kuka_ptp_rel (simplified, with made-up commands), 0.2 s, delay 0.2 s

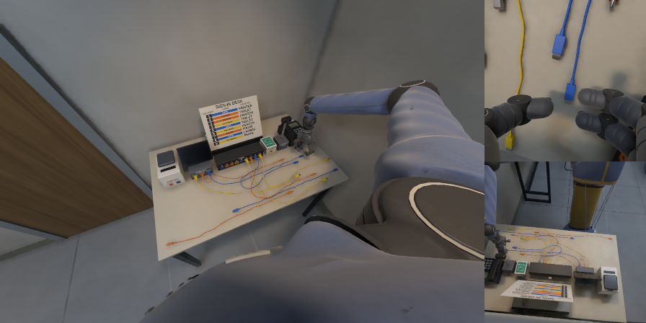R joints 75 62 -109 71 -66 1 91, 667 -727 60, -14 -6 -99, 98 16 -15, 26, tips 0 -25 159, 15 23 160, -15 24 160. Torso joints 930. Base. Camera 126 -39 938, 56 -23 -79, -38 -92 0

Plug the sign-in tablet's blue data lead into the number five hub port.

PTP_REL {A1 -1.75, A2 -0.93, A3 0.18, A4 -1.37, A5 1.45, A6 0.10, A7 -0.19}
GRIP(26.1)
